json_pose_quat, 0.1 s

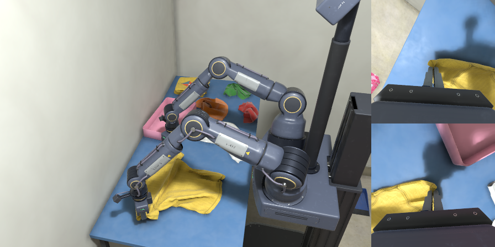R 592 -156 49, 0 0 -100, -52 -86 0, 3. L 591 270 49, -1 0 -100, 51 -86 -1, 3. Base. Camera 163 1032 1159, 23 -76 -60, -96 -27 -3
{"right": {"position": [0.592, -0.156, 0.049], "rotation": [0.001, -0.964, 0.267, 0.000], "gripper": 0.003}, "left": {"position": [0.591, 0.270, 0.049], "rotation": [0.002, -0.964, -0.265, 0.006], "gripper": 0.003}, "base": [0.000, 0.000, 0.000]}

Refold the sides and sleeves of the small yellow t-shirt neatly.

{"right": {"position": [0.593, -0.158, 0.050], "rotation": [0.001, -0.966, 0.260, 0.001], "gripper": 0.001}, "left": {"position": [0.591, 0.272, 0.048], "rotation": [-0.001, -0.966, -0.260, 0.005], "gripper": 0.000}}
